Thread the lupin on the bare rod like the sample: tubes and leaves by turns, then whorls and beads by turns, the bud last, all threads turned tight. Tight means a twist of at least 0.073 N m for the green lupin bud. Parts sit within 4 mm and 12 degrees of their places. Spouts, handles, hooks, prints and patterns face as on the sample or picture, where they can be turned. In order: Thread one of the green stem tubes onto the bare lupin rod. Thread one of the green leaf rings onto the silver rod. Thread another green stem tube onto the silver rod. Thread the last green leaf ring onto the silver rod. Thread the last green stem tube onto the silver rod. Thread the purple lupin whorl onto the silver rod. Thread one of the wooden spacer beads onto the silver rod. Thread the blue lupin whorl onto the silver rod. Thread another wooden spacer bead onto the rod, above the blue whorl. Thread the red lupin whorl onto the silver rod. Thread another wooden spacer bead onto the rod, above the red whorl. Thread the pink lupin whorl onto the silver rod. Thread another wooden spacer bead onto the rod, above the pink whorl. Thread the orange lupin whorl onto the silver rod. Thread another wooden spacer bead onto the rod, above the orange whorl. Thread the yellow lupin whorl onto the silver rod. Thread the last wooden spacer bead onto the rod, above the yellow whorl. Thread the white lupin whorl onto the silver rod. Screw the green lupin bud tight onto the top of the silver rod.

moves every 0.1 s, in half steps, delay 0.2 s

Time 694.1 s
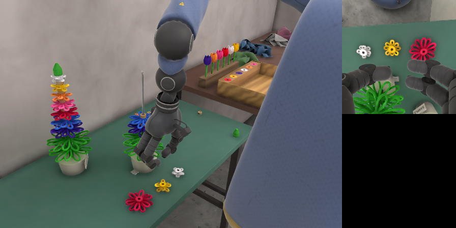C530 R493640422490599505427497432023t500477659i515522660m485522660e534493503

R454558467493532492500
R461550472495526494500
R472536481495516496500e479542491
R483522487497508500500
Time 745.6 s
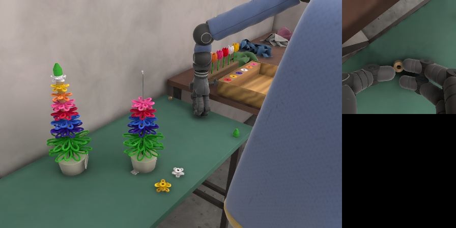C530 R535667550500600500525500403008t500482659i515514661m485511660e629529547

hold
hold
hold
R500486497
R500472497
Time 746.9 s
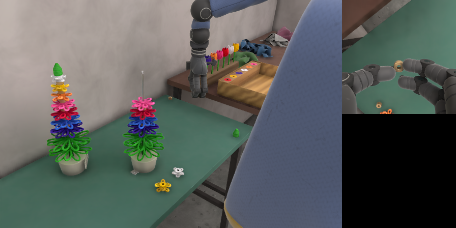C530 R529639542500600500523500403006t500483659i515515661m485509659e630516544

R452422438501512498500
R452426435500512500500e453436479
R450428434500512500500e448430475
R450428431498512499500e450446479
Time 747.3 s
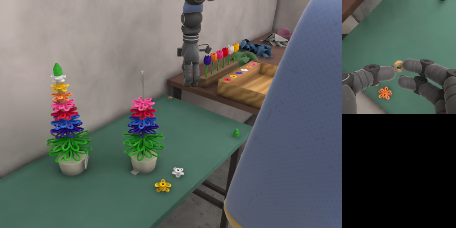C530 R519622529500600501515501401006t500483659i515515661m485509659e622506542

R448432430497512500500e450456479
R448434430499512502500e446436466
R449436428500512500500e445434463
R449436425500514500500e448454470
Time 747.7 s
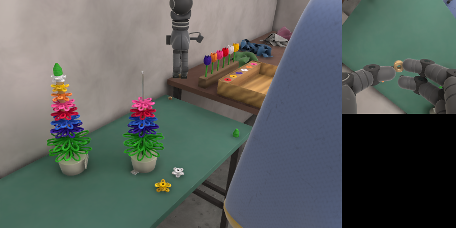C530 R508607514500600500505500400006t500483659i515515661m485509659e611491536

R449438425498514499500e450466474
R452440425498512499500e450470474
R454438422500512500500e453464469
R457440419499512502500e455440450
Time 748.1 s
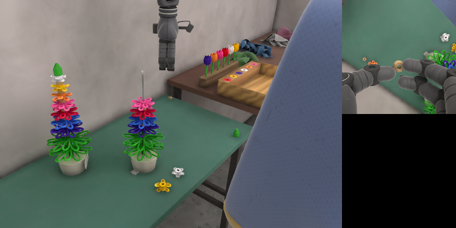C530 R497594498500600500495500400006t500483659i515515661m485509659e598479528

R459442415499512502500e457438447
R464444412500512500500i500495497e459458458
R468452407498510499500e457476467
R469462406497508500500e456482469
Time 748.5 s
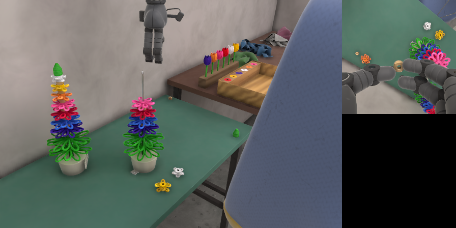C530 R488581480500600501486501401006t500483659i515515661m485509659e588466517

R469474413
R469484423500502500500
R474490445
R484494465
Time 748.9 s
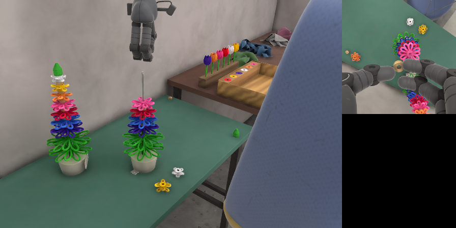C530 R482574461500600500481500402007t500483659i515515661m485509659e578461509

R495496484
R499498494
hold
hold
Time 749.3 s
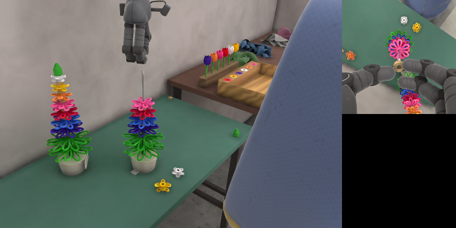C530 R479573454500600501480501402007t500483659i515515661m485509659e572460506

R496508495
R498518493
R498522496
R500518497
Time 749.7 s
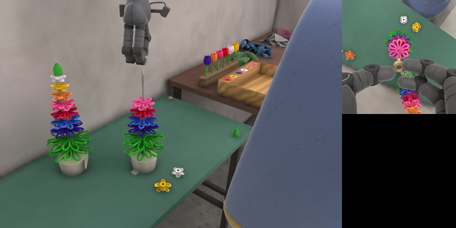C530 R479575454500600500480500402007t500483659i515515661m485509659e571461506

R500514497e496508505
R501512496e498506503
R501510496e496508505
R500508497e498508506
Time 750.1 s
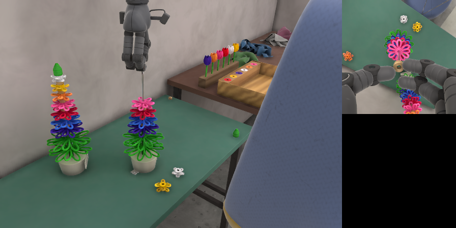C530 R479579454500600500480500402007t500483659i515515661m485509659e570463507

hold
R500500497
hold
hold
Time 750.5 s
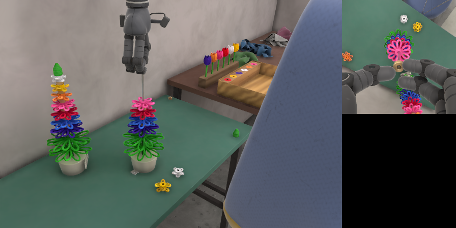C530 R479581454500600500480500402007t500483659i515515661m485509659e569464507

R500506497
R500516497
R500526500
R500536500
R500552497
R500564497e478538519
